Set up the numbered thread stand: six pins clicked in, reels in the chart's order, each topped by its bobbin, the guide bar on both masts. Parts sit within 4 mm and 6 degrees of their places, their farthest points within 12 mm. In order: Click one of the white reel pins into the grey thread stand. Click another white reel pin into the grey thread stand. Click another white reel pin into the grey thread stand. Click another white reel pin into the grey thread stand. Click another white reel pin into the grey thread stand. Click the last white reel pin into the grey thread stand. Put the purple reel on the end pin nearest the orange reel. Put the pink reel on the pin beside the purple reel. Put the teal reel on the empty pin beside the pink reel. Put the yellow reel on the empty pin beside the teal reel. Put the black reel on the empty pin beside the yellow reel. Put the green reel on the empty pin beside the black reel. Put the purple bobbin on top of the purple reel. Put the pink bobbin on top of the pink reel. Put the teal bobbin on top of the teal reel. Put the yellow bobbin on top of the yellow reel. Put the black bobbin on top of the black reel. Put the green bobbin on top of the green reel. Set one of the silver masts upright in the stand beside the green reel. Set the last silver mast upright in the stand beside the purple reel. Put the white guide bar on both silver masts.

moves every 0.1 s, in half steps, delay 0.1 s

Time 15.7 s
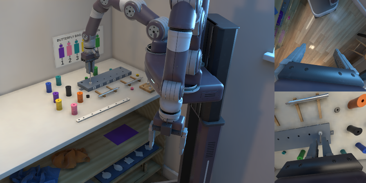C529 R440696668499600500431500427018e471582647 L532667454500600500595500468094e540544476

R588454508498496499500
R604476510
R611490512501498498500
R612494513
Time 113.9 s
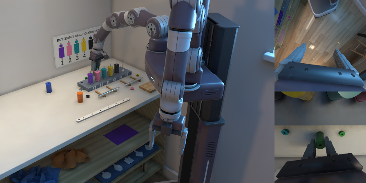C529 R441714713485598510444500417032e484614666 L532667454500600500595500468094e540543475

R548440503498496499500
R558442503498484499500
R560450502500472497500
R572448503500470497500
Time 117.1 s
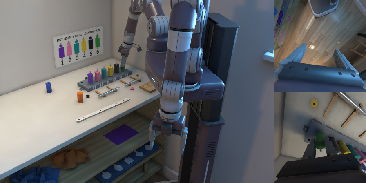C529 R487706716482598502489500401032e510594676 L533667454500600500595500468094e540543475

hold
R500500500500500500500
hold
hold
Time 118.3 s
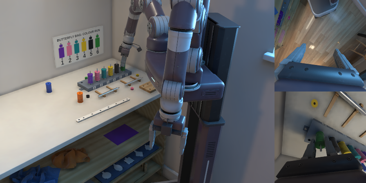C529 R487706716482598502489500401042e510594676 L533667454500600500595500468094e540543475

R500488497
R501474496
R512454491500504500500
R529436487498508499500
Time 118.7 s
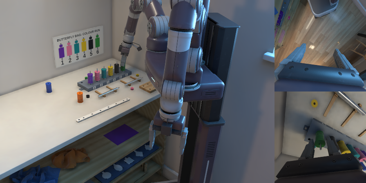C529 R487704716482598502489500401041e510591676 L533667455500600500595500468094e540543475

R536444484498518496500
R532472486498530493500
R531496488499536492500
R533504489500538490500
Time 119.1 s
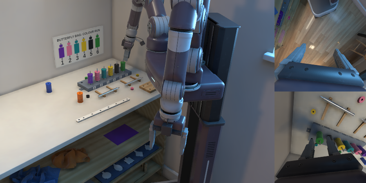C529 R493694713485599504475500403041e513581673 L533667454500600500595500468094e540543475

R538506486500540490500
R540508482500540493500
R544510480500538493500
R546508482500538493500
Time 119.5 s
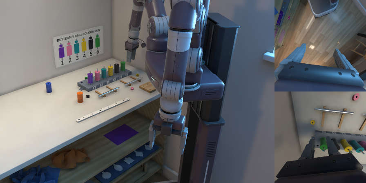C529 R500696711492599507449502414041e515579673 L533667454500600500595500468094e540543475

R545508483502538497500
R541510485506538502500
R541510485508538503500
R541508485508538503500
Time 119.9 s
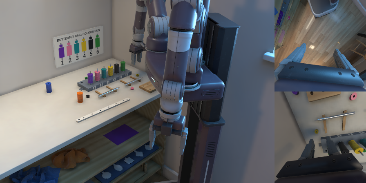C529 R510698707497599511427505432041e518578673 L533667454500600500595500468094e540543475

R540508482508538506500
R541508485508538506500e522496507 Le502500501
R542508484508538506500e522496514 Le503500502
R541508485508538506500e524500508
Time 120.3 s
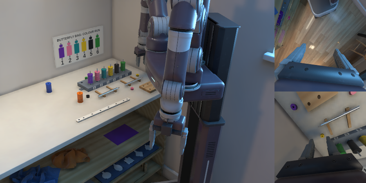C529 R518700704497598517410505456041e523577673 L533667454500600500595500468094e540544475

R541508485508538509500e526504502
R539508484508538509500e527506500
R539508484508538506500e526506499
R539508484506538505500e523508499
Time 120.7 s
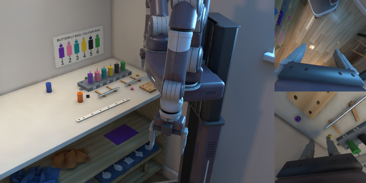C529 R526702701497597524401501483041e529578674 L533667454500600500595500468094e540544475

R541508485505538504500e521508498
R542508484504538501500e517508500
R540508482501540498500e512508501
R536508484501540498500e509508502
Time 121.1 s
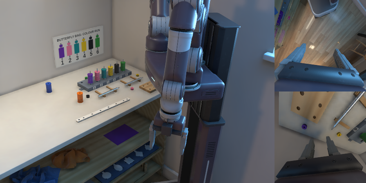C529 R535704698502596528401499511041e534580673 L533667454500600500595500468094e540544475

R531508485501540498500e505510504
R527508487502538497500e502508504
R529516487502536497500e505518506
R537528483501534498500e517530510
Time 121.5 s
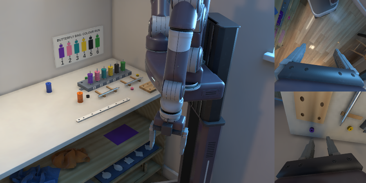C529 R542706695512596527408500540041e535581674 L533667454500600500595500468094e540544475

R535536483501526498500
R523538489501514498500
R509528494
R502512497
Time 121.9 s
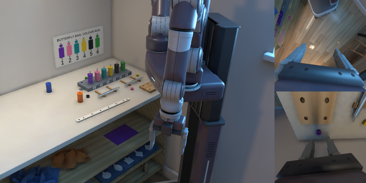C529 R549713692517595525417500556041e538589676 L533667454500600500595500468094e540544476

hold
hold
hold
R498500499
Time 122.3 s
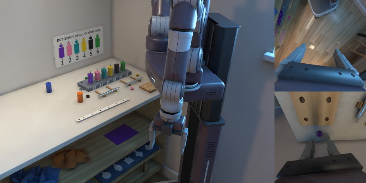C529 R549715692518595525417500556041e539590676 L533667454500600500595500468094e540544476

R498514499
R498530499
R498534499
R498528499
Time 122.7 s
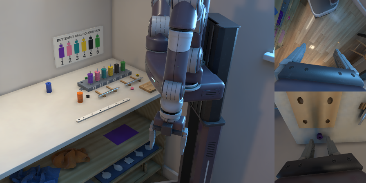C529 R549719692518595525418500557041e539594677 L533667454500600500595500468094e540544476

R500514497502500501500
R500504497
hold
R500498500500500500472
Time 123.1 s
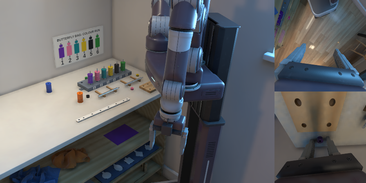C529 R549722692517595526418500557041e539598677 L533667454500600500595500468094e540544476

hold
hold
R498498499
R498496499
R497482498500500500492
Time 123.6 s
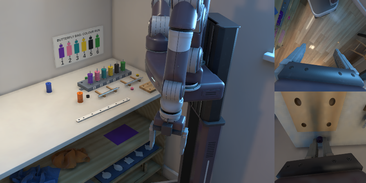C529 R549722692517595526418500557019e539598677 L533667454500600500595500468094e540544476

R490466497500496500500
R463448493500488500500
R435438487500478500500
R425446484500470500500
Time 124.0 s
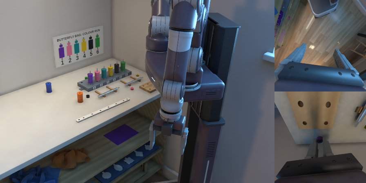C529 R546715691516595526415499553019e536591676 L533667454500600500595500468094e540544476

R425460484497464500500
R425470484497462500500
R425472484499462502500
R420474484499460502500
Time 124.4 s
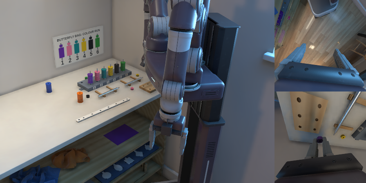C529 R530706688510595529405500531019e524582672 L533667454500600500595500468094e540544476

R416474483498460503500
R414474482498460503500
R416472483499460502500
R414472482499460502500
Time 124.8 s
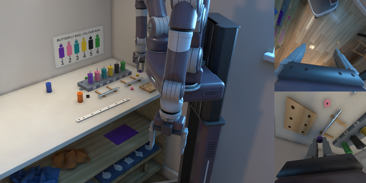C529 R513701685501596529400500503019e513576667 L533667454500600500595500468094e540544476

R413472480499462502500
R413472480499460502500
R410472481499460502500
R408470480499460502500
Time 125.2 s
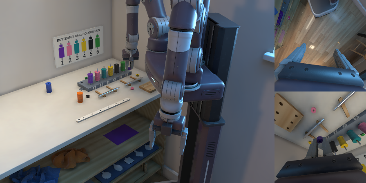C529 R495695681492596528403499475019e502570660 L533667454500600500595500468094e540544476

R407470479497460500500
R402468478499460502500
R399466478498460503500
R396466476499460502500
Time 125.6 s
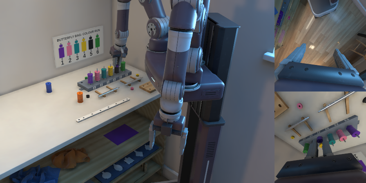C529 R476689677485596524414499449019e494565652 L533667454500600500595500468094e540544476

R396466476499462502500
R401472477503462502500
R407476478506462502500
R405492477504468501500e470520470 Le498500499
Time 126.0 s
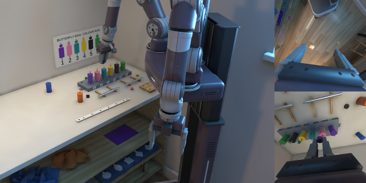C529 R455682672478596519432499427019e487563645 L532667454500600500595500468094e540544476

R408510477502478501500
R439526482500488503500
R473532490500494503500
R495522496
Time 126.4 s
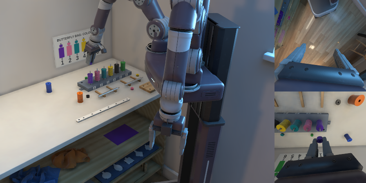C529 R438684669475595517445500416019e480568641 L532667454500600500595500468094e540544476

hold
R502498501
hold
hold
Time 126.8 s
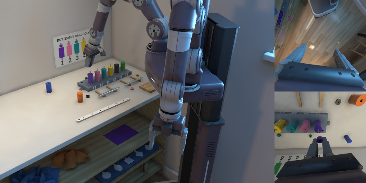C529 R437687668474595517446500416019e479571641 L532667454500600500595500468094e540544475

R503510500
R506520499
R507526500
R506526502
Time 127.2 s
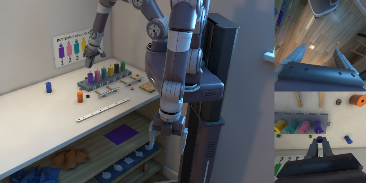C529 R437689668474595517446500416019e479572641 L532667454500600500595500468094e540544475

R504524501
R503520500
R503522500
R503524500
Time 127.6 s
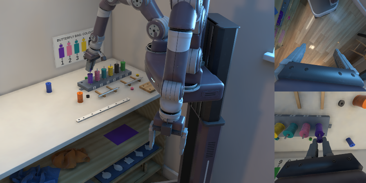C529 R437695668474595517446500416019e478577642 L532667454500600500595500468094e540544475

R501522498
R501516498
hold
R503502500
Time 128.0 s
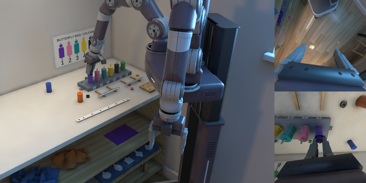C529 R438699668474595517446500416019e478582642 L532667454500600500595500468094e540544475

hold
hold
R500500500500500500500
hold
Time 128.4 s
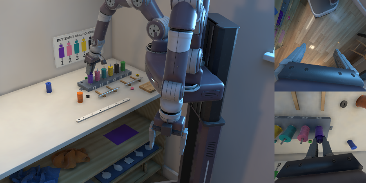C529 R438699668474595517446500416019e479583642 L533667454500600500595500468094e540544475

hold
hold
R502500501500500500511
hold
hold
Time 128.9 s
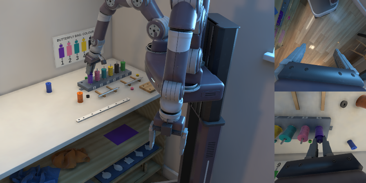C529 R438700668474595517446500416030e479582642 L532667454500600500595500468094e540544475

R500498500
R501496498
R503486500
R506472499500500500510
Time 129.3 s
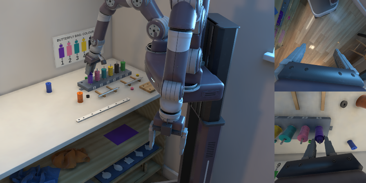C529 R438699668474595517446500416030e478582642 L532667454500600500595500468094e540544476

R531464498498504499500
R566466499496510495500
R594484497493514490500
R610508496489516487500
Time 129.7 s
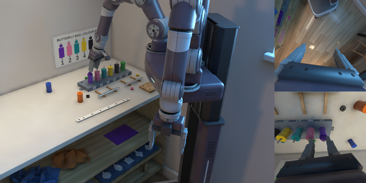C529 R446693668477596516442500418040e483575641 L532667454500600500595500468094e540544475

R612526496488520486500
R612530496488522486500
R615532495488522486500
R615532495489524487500
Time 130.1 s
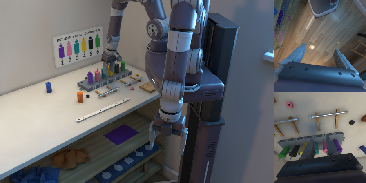C529 R469697667488599511431499428040e491574645 L533667454500600500595500468094e540544475

R612534496487528488500
R608536495485528487500
R599546493488528489500e519530571 Le502500501
R588556492493526492500e521544570
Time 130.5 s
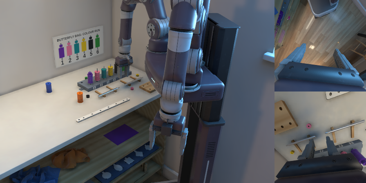C529 R492705666498600502418500442040e499578653 L533667454500600500595500468094e540544475

R559554494497520498500e517548555
R531544495
R512526497500504500500
hold
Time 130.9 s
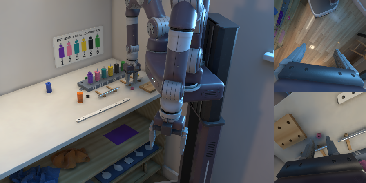C529 R502715665500600500412499452040e503587664 L533667455500600500595500468094e540544476

hold
hold
R503516500
R504532501
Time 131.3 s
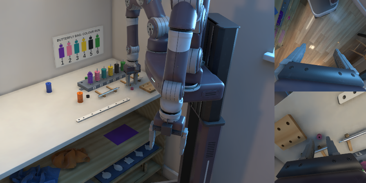C529 R502716665500600500412500452040e503588664 L533667454500600500595500468094e540544476

R503536500
R501530498
R501516498501500498500
R500504500
